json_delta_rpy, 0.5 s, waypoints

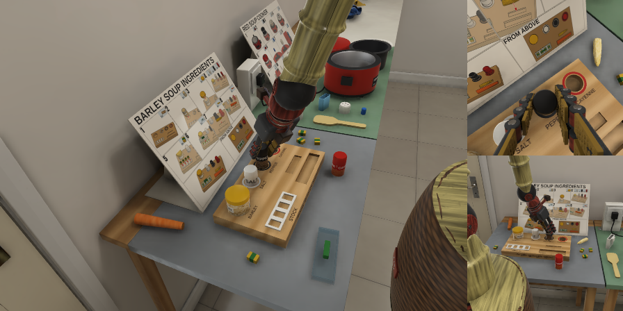R 549 -217 83, 37 -33 -87, -66 -75 0, 34. Camera 343 437 618, 32 -72 -62, -94 -34 -9

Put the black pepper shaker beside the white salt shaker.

{"arm": {"position": {"x": -0.1, "y": -0.2, "z": -13.4}, "rotation": {"roll": 0.0, "pitch": -0.1, "yaw": 0.0}, "grip": 0.20}}
